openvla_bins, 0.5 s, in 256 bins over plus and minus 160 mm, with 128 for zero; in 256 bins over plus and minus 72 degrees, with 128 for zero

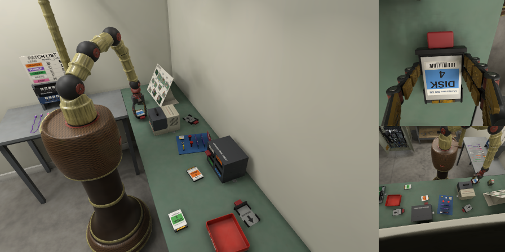R -420 -108 1795, 2 80 60, -87 31 -38, 75. Base. Camera 1036, -2 -80 -60

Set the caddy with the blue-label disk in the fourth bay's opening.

132 160 33 128 142 139 124 128 128 128
